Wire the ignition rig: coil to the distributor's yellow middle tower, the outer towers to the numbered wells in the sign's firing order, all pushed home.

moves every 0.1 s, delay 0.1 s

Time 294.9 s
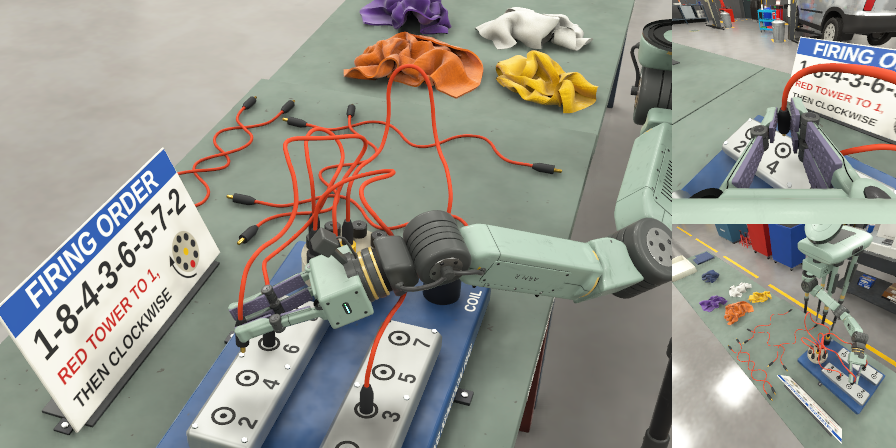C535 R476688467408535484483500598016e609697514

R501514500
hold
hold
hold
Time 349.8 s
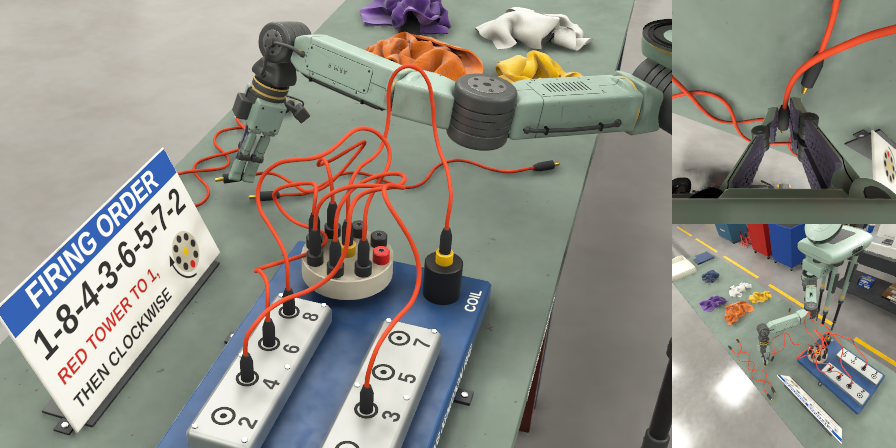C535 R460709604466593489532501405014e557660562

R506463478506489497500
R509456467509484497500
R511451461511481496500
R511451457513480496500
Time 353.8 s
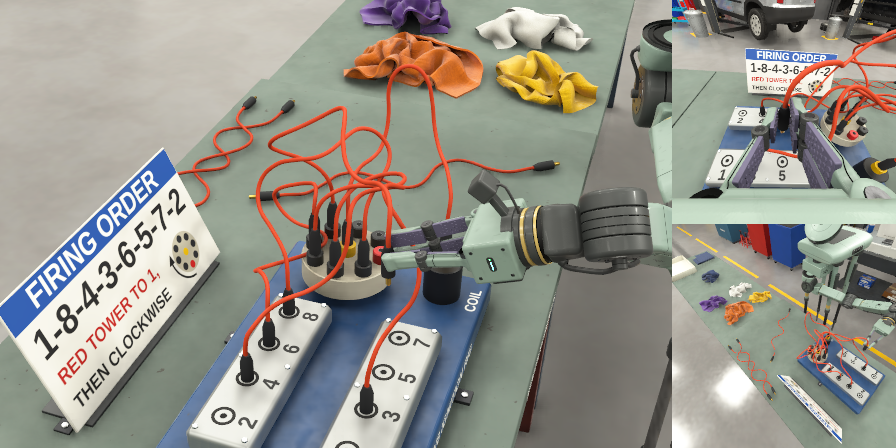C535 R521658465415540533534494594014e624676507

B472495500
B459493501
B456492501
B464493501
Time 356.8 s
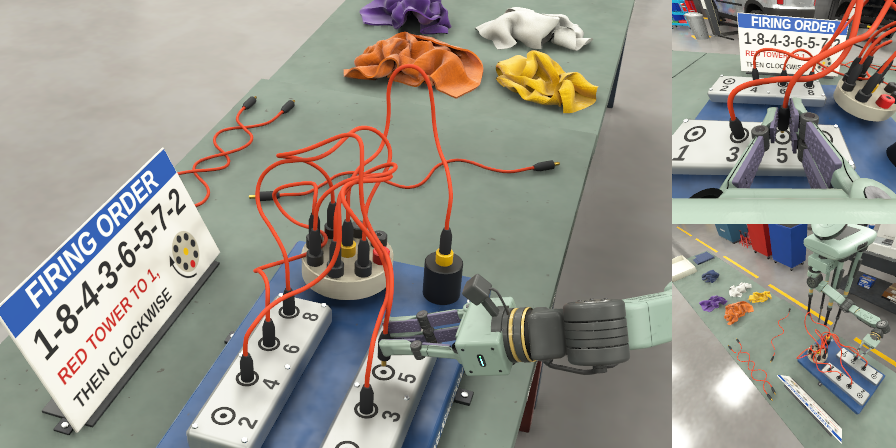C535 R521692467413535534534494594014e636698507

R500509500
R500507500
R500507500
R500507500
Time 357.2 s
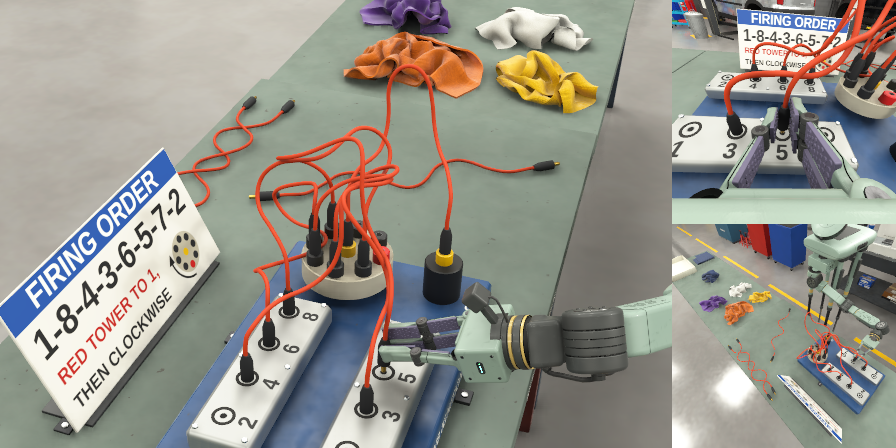C535 R521695467413535534534493594014e636699508

hold
hold
hold
R498513500500500497500
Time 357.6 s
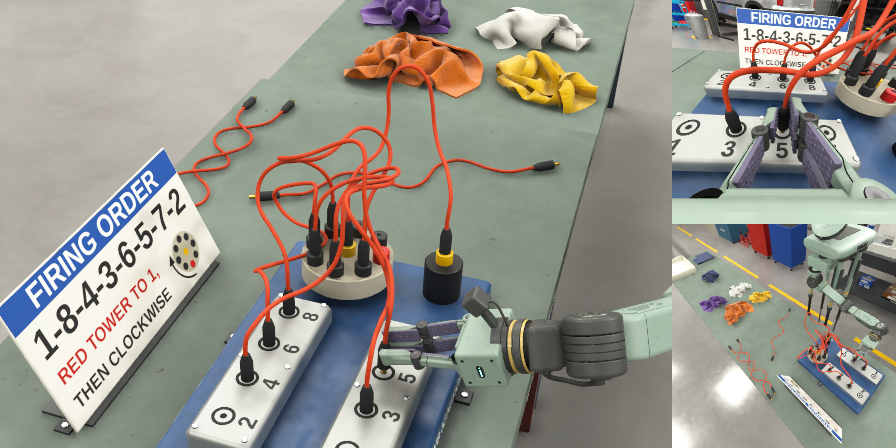C535 R521696467413534534534494594014e636700508

R497524499499500495500
R497529499499499494500
R497532499498499493500
R496533499
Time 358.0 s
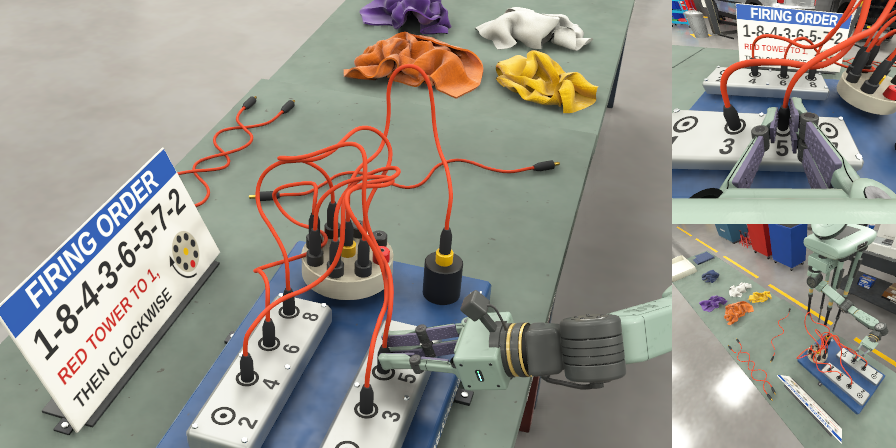C535 R521699467413536534534494594014e636701508

R496530499
R496530499
R497528499
R498520499500500496500
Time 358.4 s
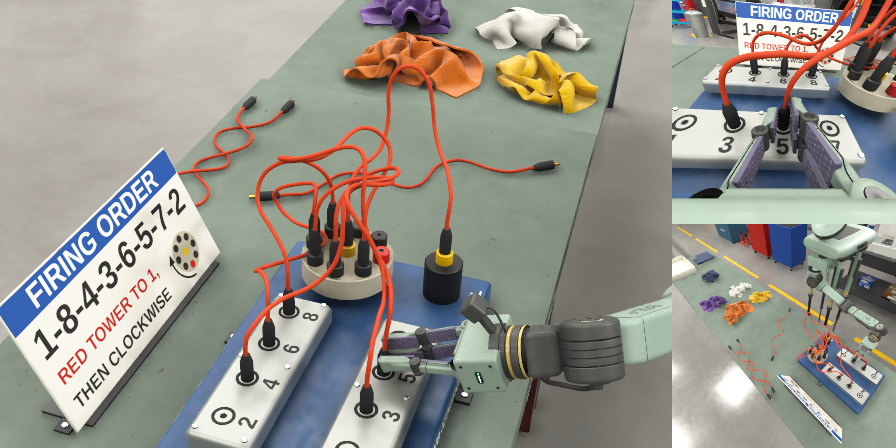C535 R521699467413536534534494594014e636701508

R499510499501500498500
R499504500501500499500
R500499500501500500500
R500498500
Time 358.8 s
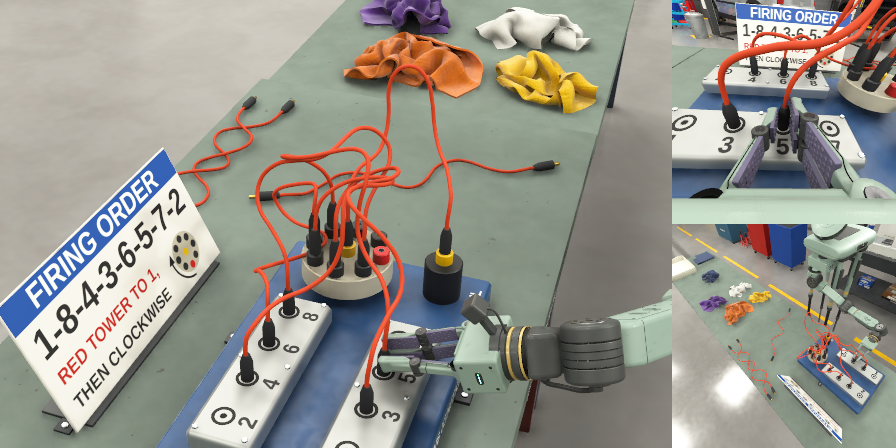C535 R521699467413535534534494594014e636702508

hold
hold
R500498500500500500510
R500498500500500500509
hold
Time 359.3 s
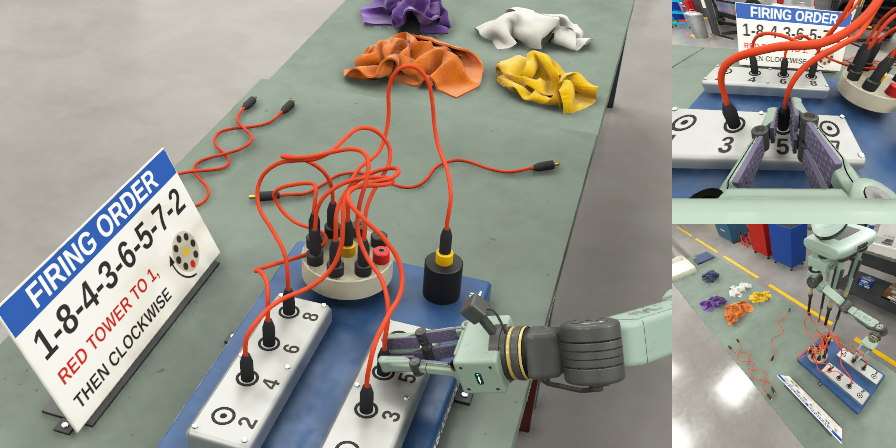C535 R521699467413535534534494594016e636702508

hold
hold
hold
R507497498
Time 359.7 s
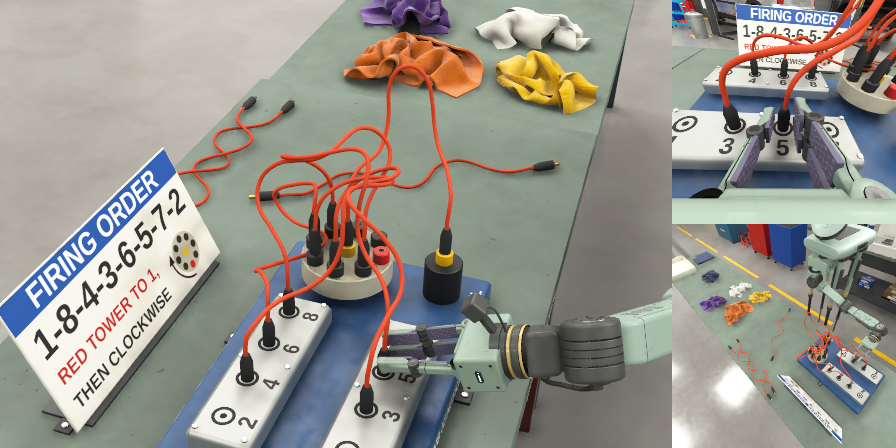C535 R521698467413535534534494594024e636701508

R518491493
R525487491500500499504
R526485494500501498500
R524483505499503493500
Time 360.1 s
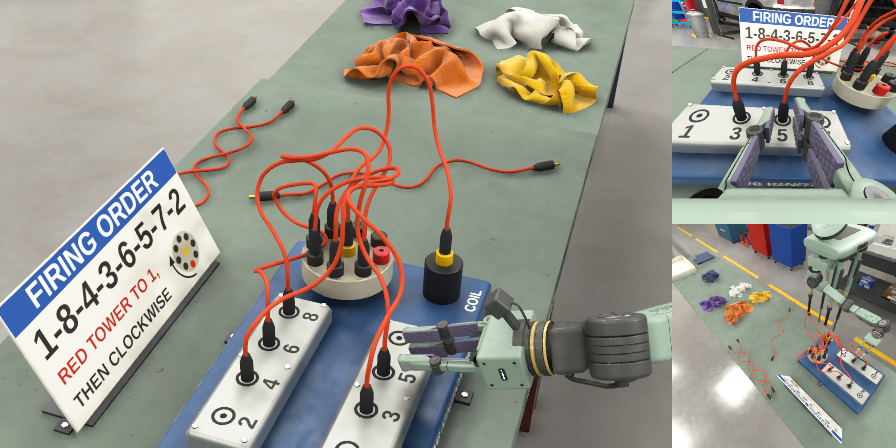C535 R529694465413536534534493594025e640701507

R524480517497506485500
R525477531494509477500
R526476543492511472500
R526477552491511470500
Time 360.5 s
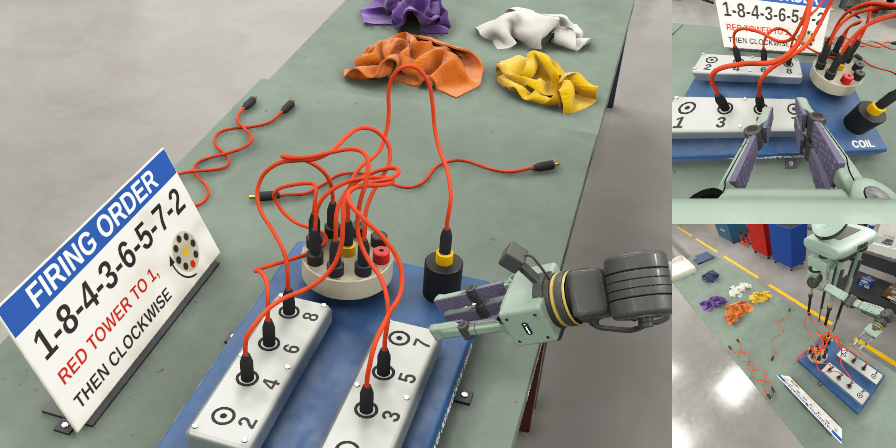C535 R541684476432561539542489590028e646688503

R523482557491509473500
R520486561491506477500e504468497
R518492563492504481500e508469497
R516496565493501484500e513466497
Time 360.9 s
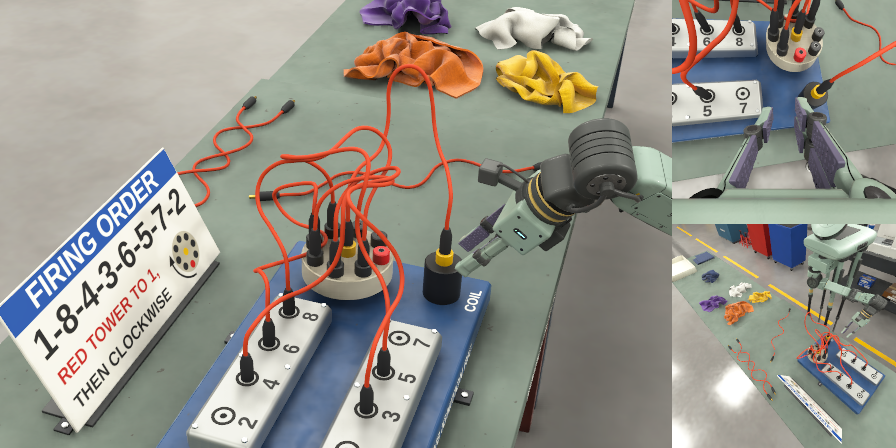C535 R549678500459585534545486588028e648674501

R514500565494499487500e510472499
R513502565495497489500e503478501
R514505566495496490500
R515505564495495490500
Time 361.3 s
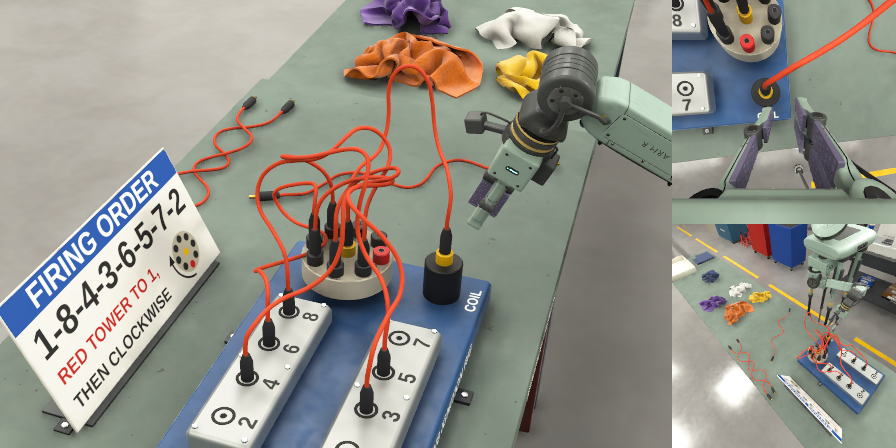C535 R554679524472592525540487591028e651666501

R516505564496493491500
R518507563496492491500
R520509563496491491500
R522510563497490491500
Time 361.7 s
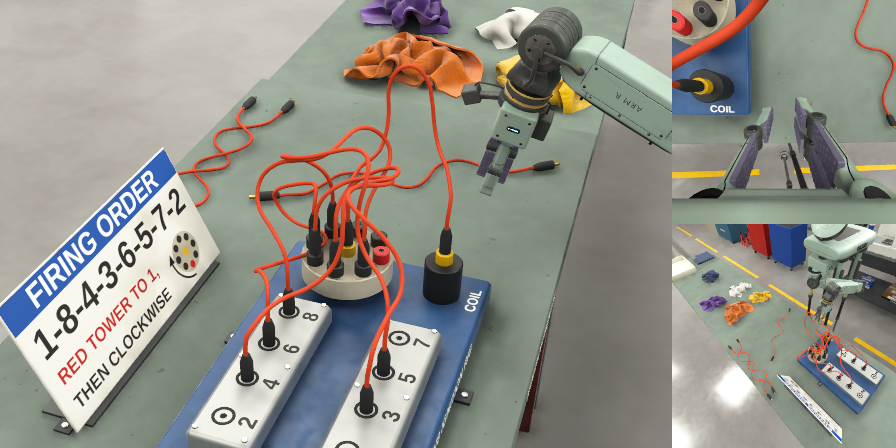C535 R561681550482597516528490595028e648657502

R523511562497488491500
R525511560497488490500
R527512561498487489500e465477515
R526513559498487488500e459482517
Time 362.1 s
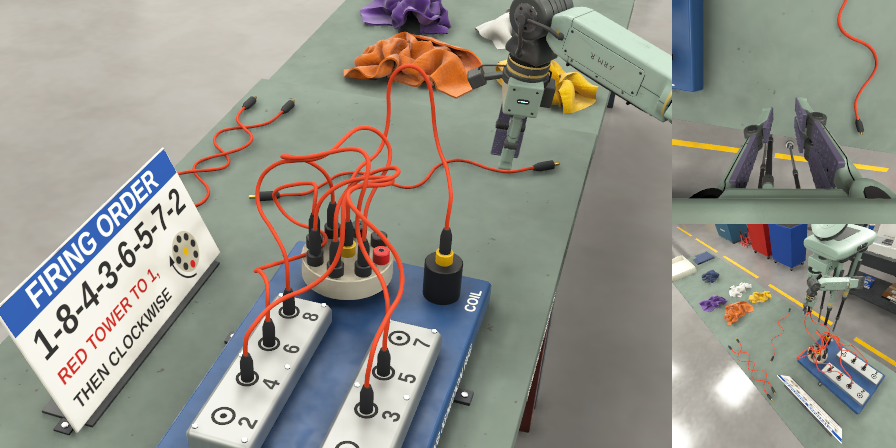C535 R573687578495600507508493599028e635643508

R527514558498487487500
R529516558499487486500e452493525
R530516558500486485500e450502526
R529519555501487485500e454502528
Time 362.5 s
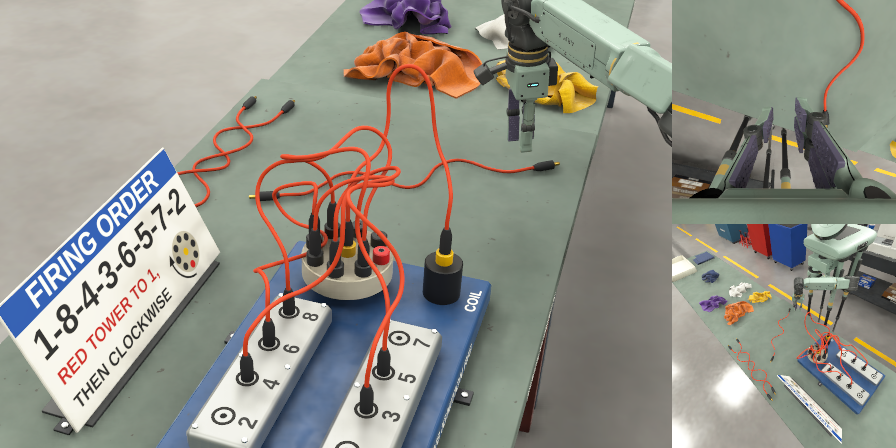C535 R583692599510599505490496599028e621638515

R527522553501487485500e456507528
R523525545502489488500e463514523
R518529535502491490500
R512530523502494493500
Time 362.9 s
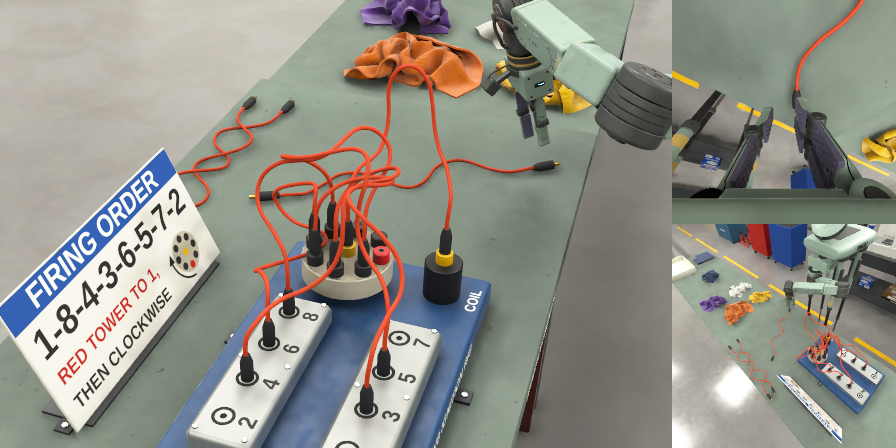C535 R593702619528596508473500596028e603641526

R506527513502497496500
R502518506
R501508502501499500500
hold
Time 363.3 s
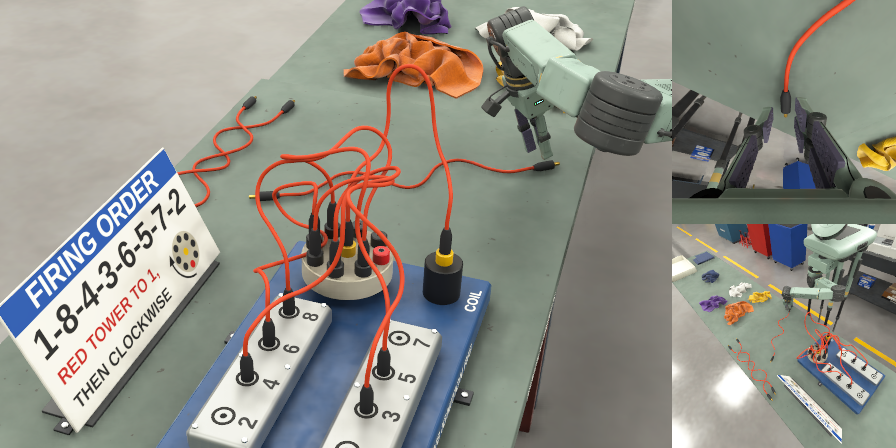C535 R596712624533594511469500595028e597646530

hold
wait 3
R499500500
hold
R499500500
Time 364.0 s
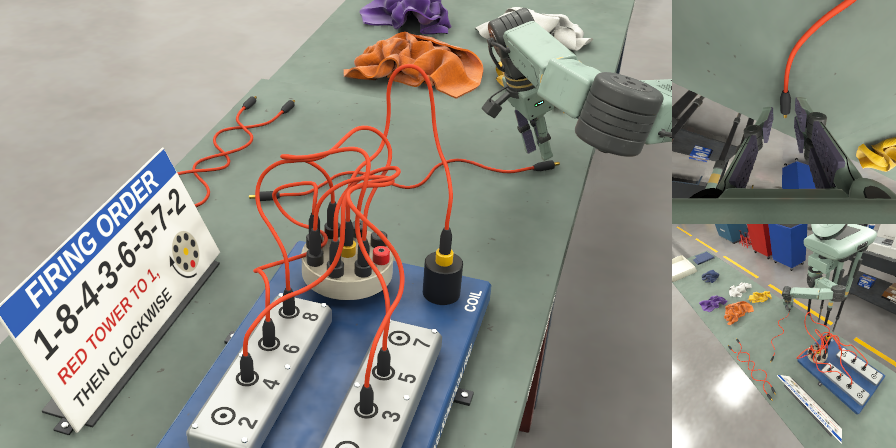C535 R596712624532594511468500595028e597646530

hold
hold
R501512501
R501522501500500499500
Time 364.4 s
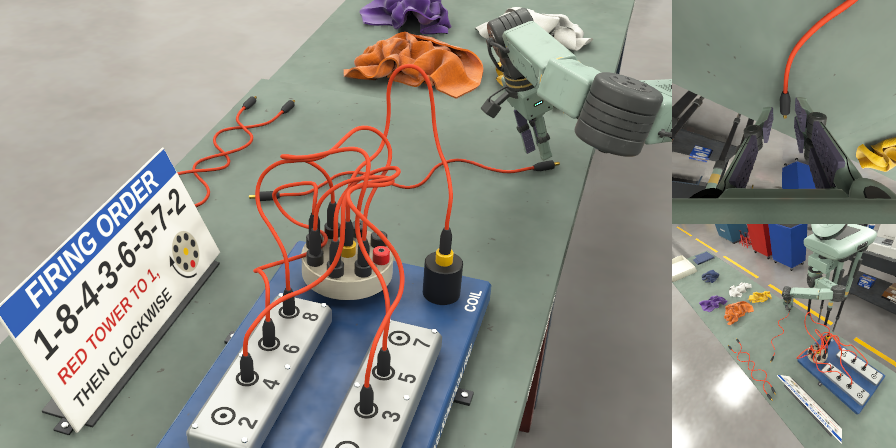C535 R596713624532594511468500595028e597646530

R501524500
R500516500
R500509500
hold
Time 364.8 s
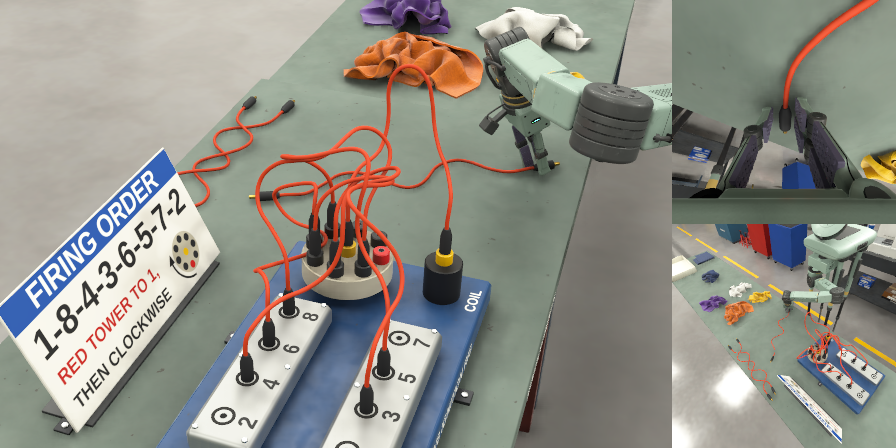C535 R596720624533594511468500595027e595649530

R500503500500500500472
hold
hold
hold
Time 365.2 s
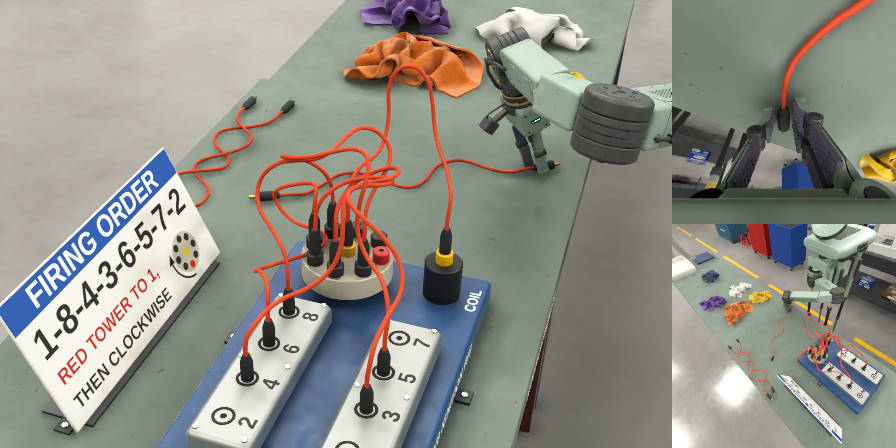C535 R596720625533594512469499595016e596650530

R501502498
hold
hold
hold
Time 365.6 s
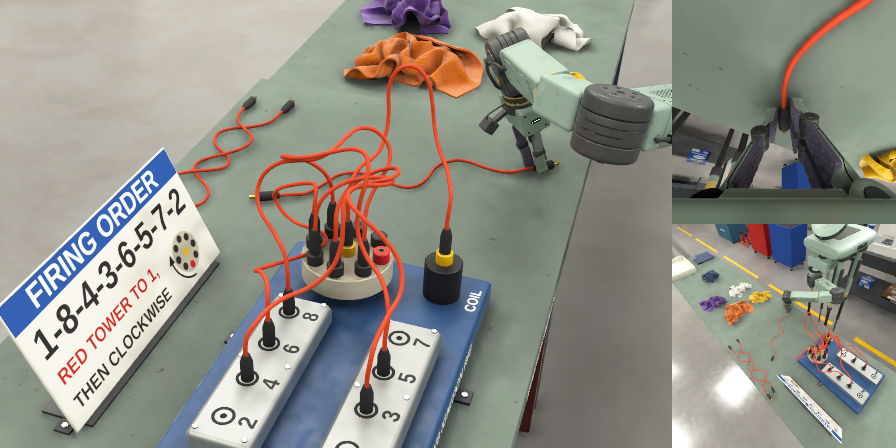C535 R596720625533594512468499595015e596650530

hold
hold
R501486498
R500470498
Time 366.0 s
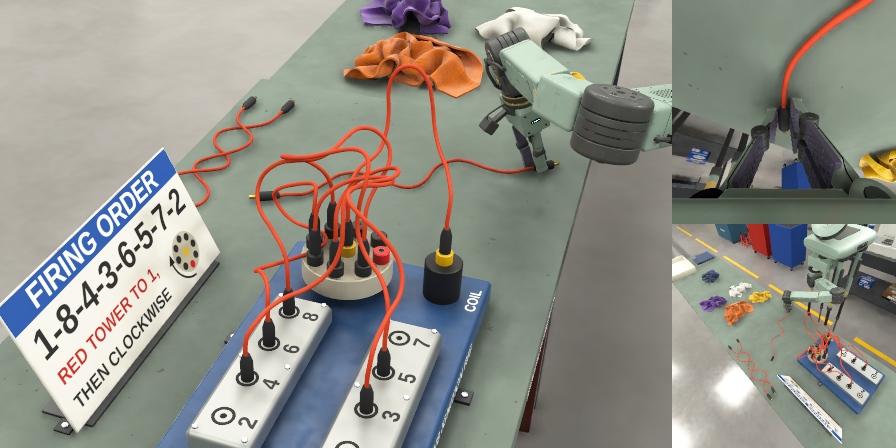C535 R596718624533594512468499595015e596649530

R499460497499501501500e507484500
R497459493498503503500e509482499
R491454484496508509500e512482497
R485452474494512515500e512489494
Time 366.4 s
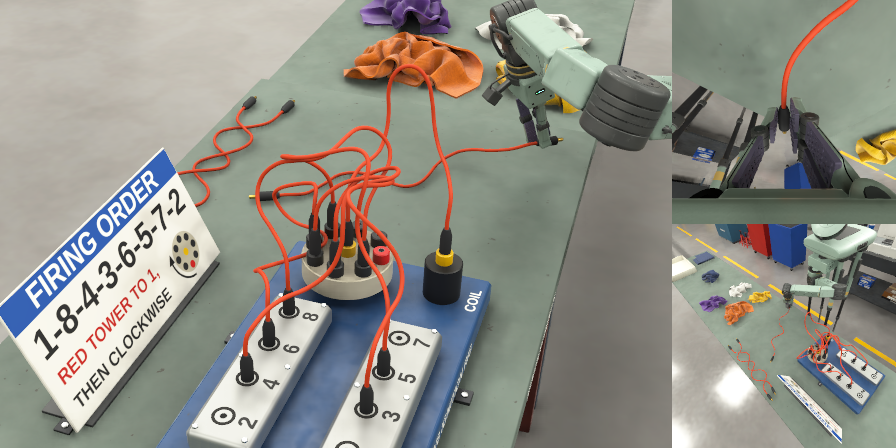C535 R594701621527596507474500596015e600641529

R479451466493514520500e519488489
R474450460492514525500e528483485
R469453458493512528500
R465456459495509531500e543488477
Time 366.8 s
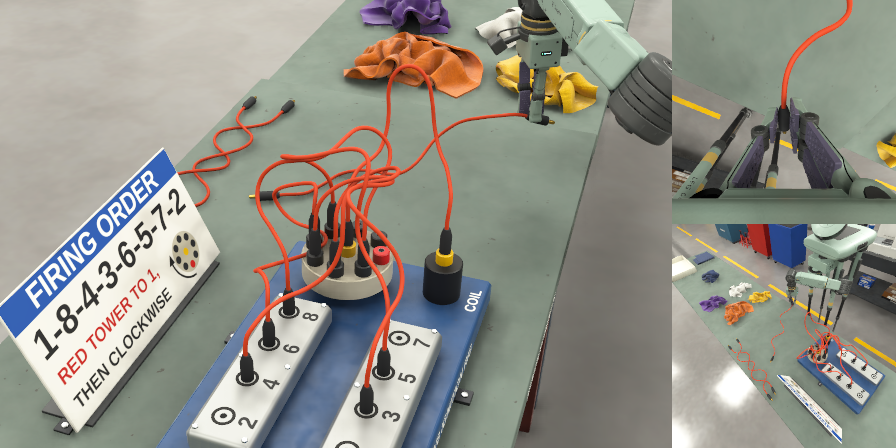C535 R586683608500600497489503599015e607638525

R460459458496505533500e547495475
R457462458496502534500
R453470457496496534500
R449479456496490534500
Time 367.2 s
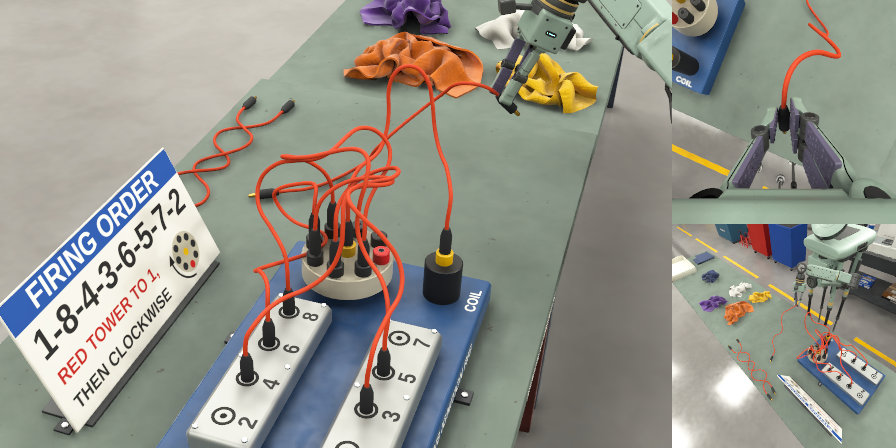C535 R569667591455589493494505600015e625636515

R447492456495483531500e517512488
R447504456495478527500e501507497
R448515459494473523500e484496507
R450521460492470520500e469489517
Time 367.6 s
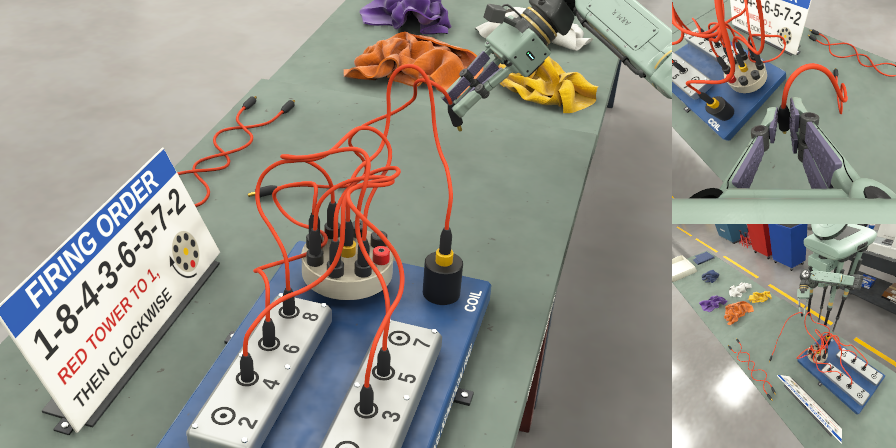C535 R545666570428561467461504592015e630640511

R454523464492472516500e462490522
R458522466492476513500
R463520467493481511500
R468518471494487508500
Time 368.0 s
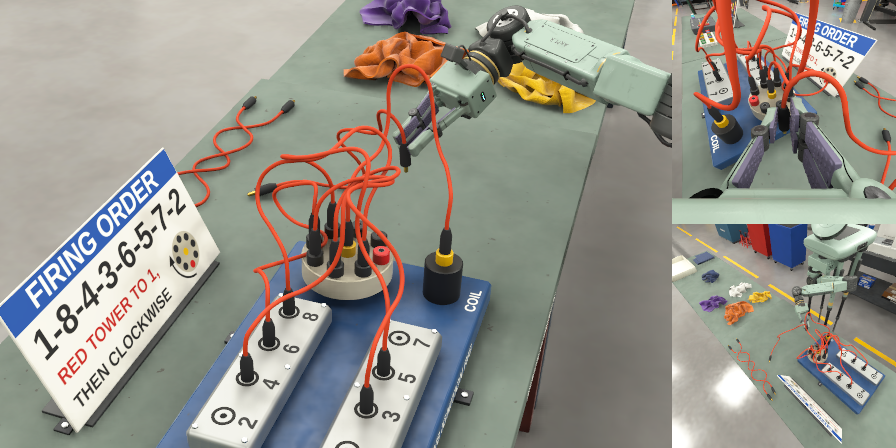C535 R527675556435542436431503572015e615638519

R470516471496493505500
R471514470497497503500
R477511474498500502500
R482508480
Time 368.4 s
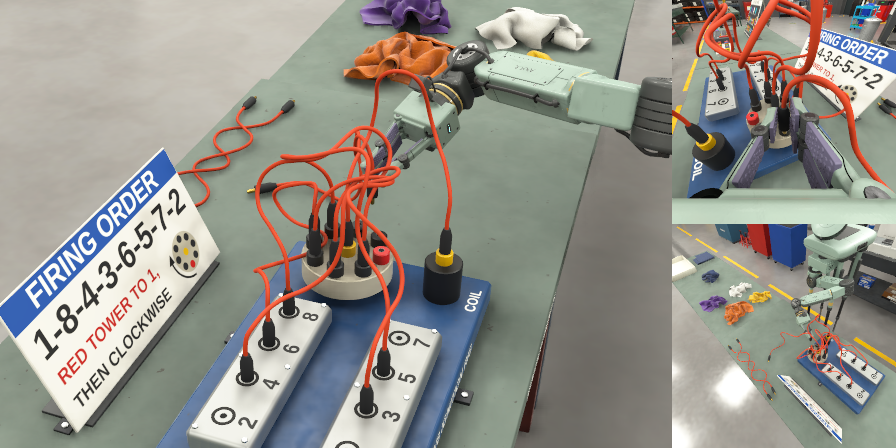C535 R517680545438536430426503567015e612641520

R490505489
R496502496
hold
hold
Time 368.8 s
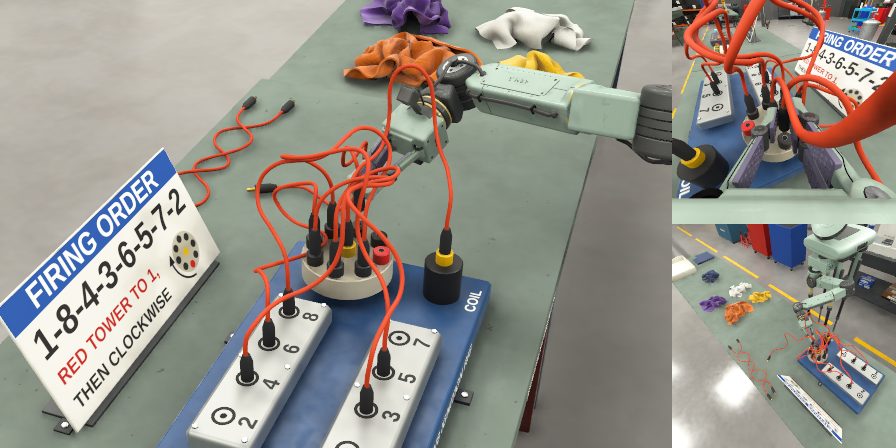C535 R513682541437535430426503568015e612643519

hold
hold
hold
hold
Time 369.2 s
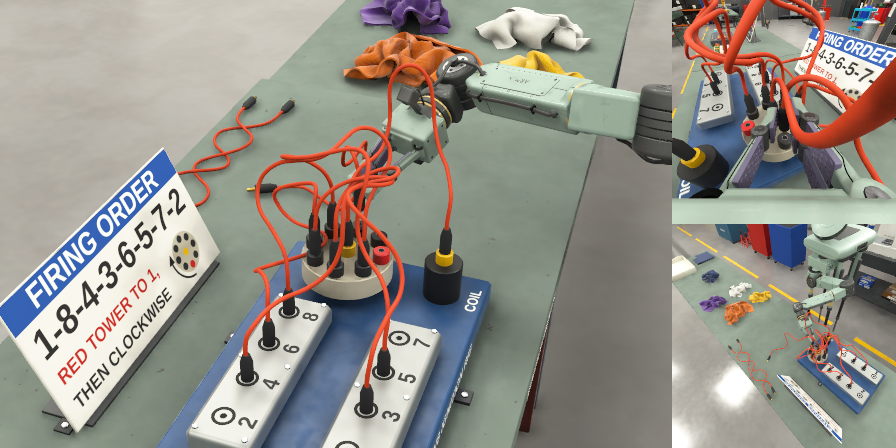C535 R513682541437535430426503568015e612643519

hold
R500504500499500501500
R500509500498500502500
R500510501
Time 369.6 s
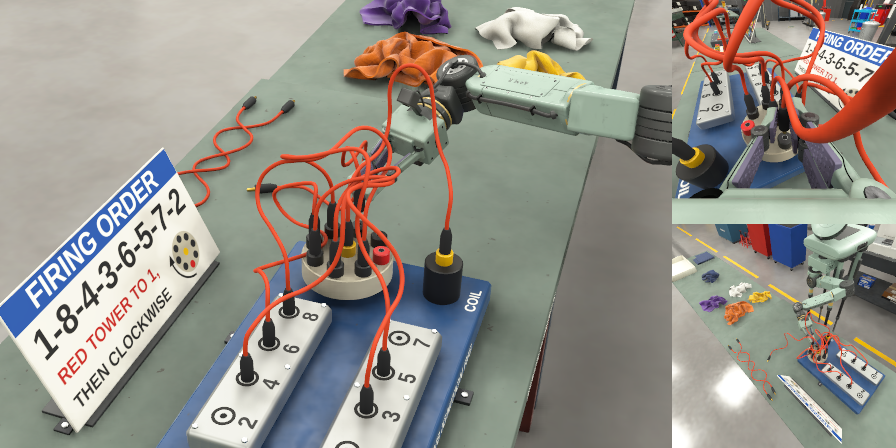C535 R513683541437534430426503568015e612643519

R500507501
R500506500
R500507500
hold
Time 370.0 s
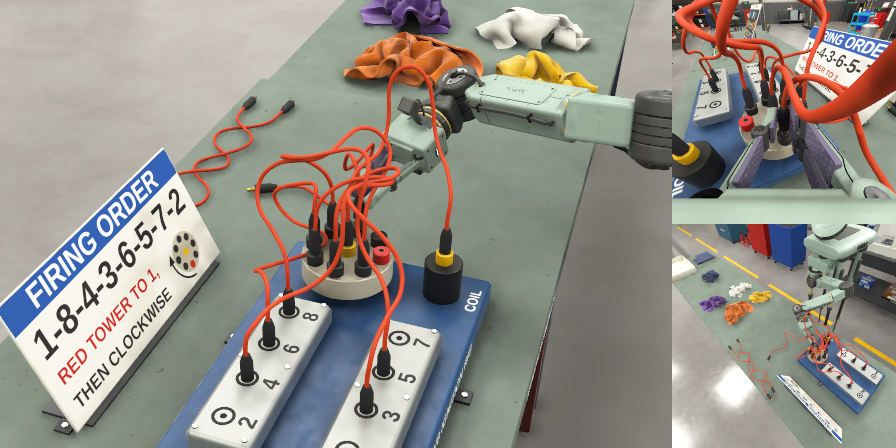C535 R513686541437532430426502568015e611645519

hold
hold
R500504500
R500506500
R500507500
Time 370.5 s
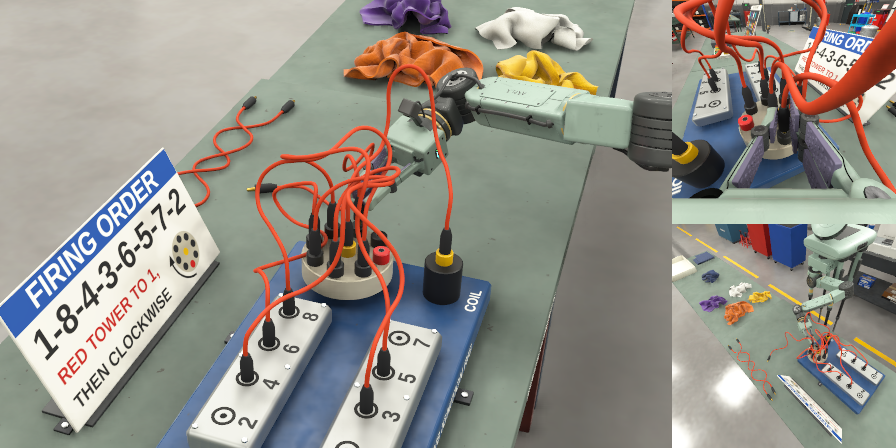C535 R513686541436532430426502568015e611646519

hold
hold
hold
R500511499502500497500
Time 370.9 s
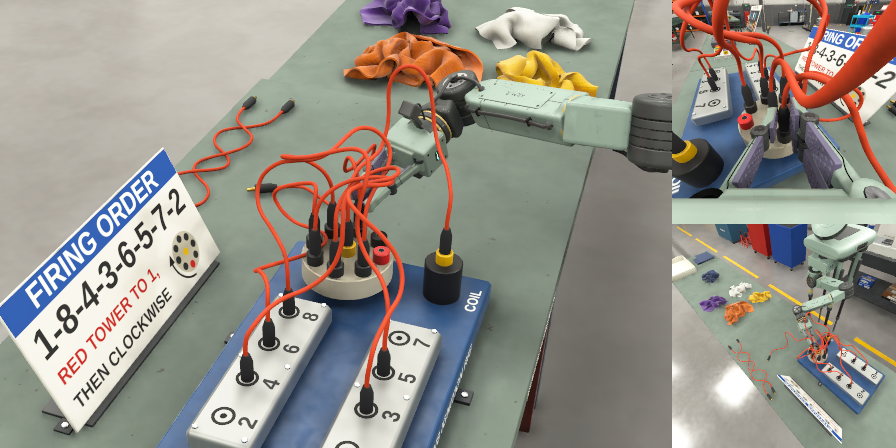C535 R513687541436532430426502568015e611646519

R500517498504500495500e499503500
R501522498504500494500
R501526498505500493500
R501525498504499494500
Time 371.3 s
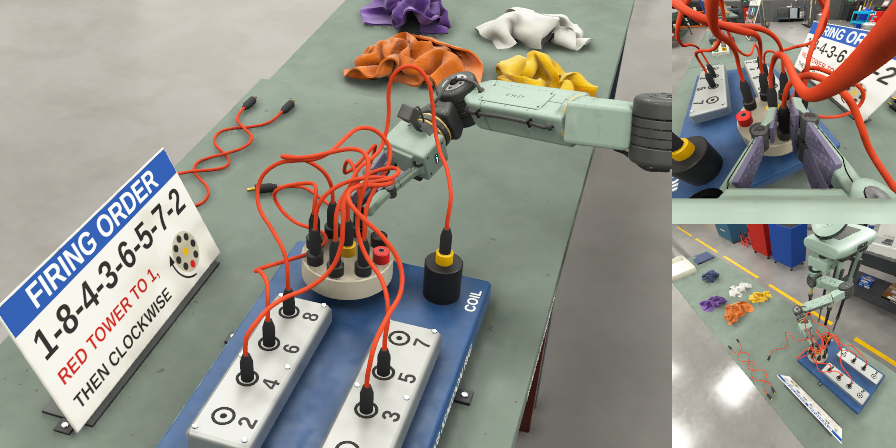C535 R513689541436533430427502568015e610646519

R501525497
R501526497
R501524497
R500517498502499495500
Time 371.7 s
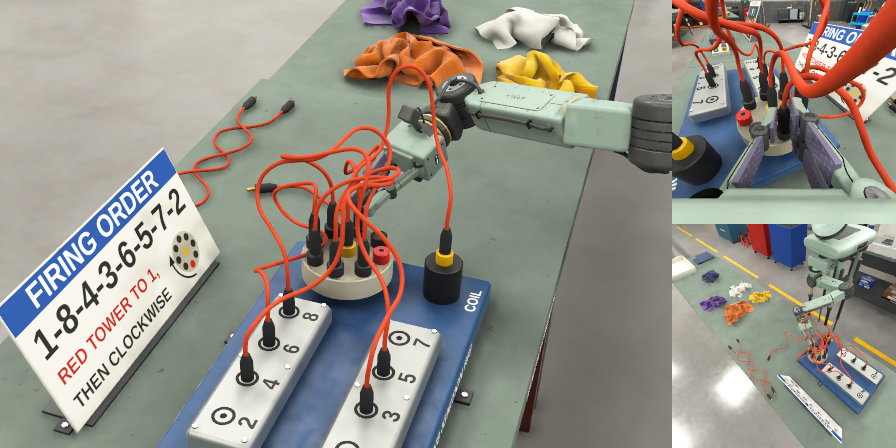C535 R513689541436533430426502568015e610647519

R500509499501499497500
R500503499500500499500
R500499499500500500500
R500498499499500500500
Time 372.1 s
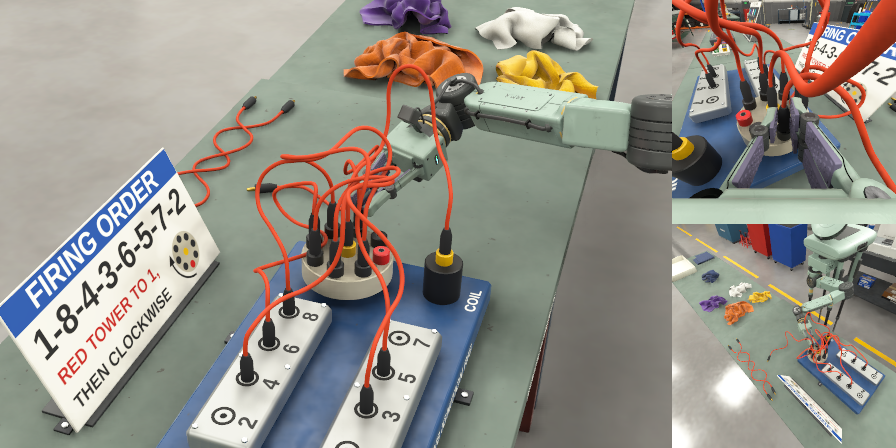C535 R513689541436533430426502568015e610647519

hold
hold
R500498500499500500510
R500498500499500500508
hold
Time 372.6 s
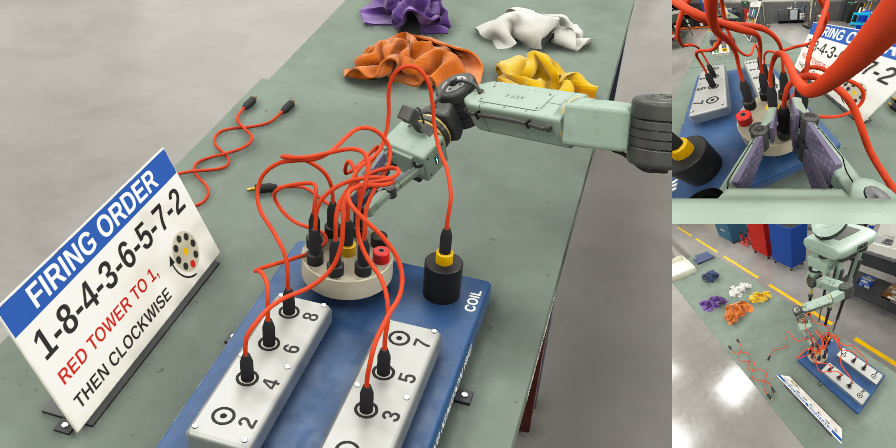C535 R513688541436532430426502568020e611646519

hold
R505498505
R513492515
R521486523501501500505
